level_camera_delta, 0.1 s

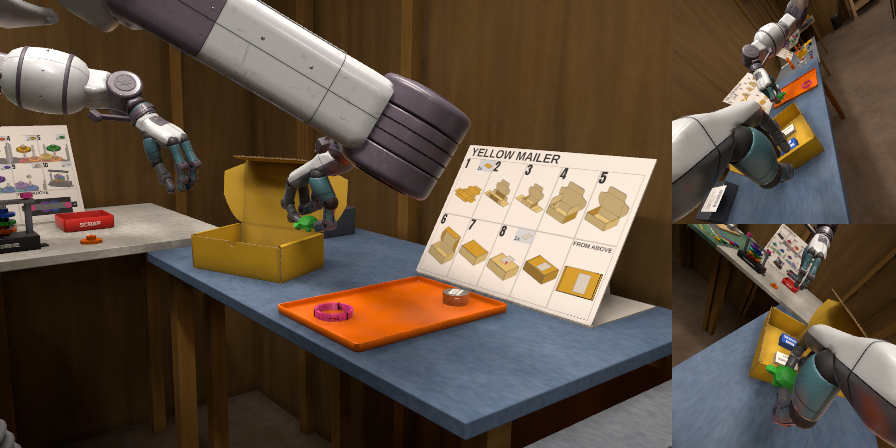R -51 253 1279, -1 100 6, -70 -5 71, 20, tips 24 30 133, 26 86 135, 8 56 78. L -360 188 1476, 21 98 0, -83 17 53, 20, tips 21 -38 153, 30 -78 154, 6 -78 154. Base. Camera 362, 0 19 98, 100 0 0

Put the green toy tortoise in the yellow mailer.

R464501526501500500485t500504498i501494498m500500500 L500500500500500500501t500500500i500500500m500500500 B500500500
